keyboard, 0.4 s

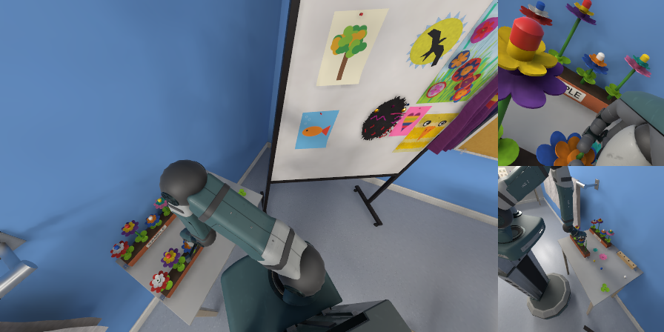R -287 845 259, -12 98 -12, -79 -2 61, 4, tips 18 33 106, 19 59 108, 7 44 65. Base. Camera 962, 0 74 67, 100 0 0

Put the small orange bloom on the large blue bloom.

> r1 thumb 0 -3 1 index -1 6 3
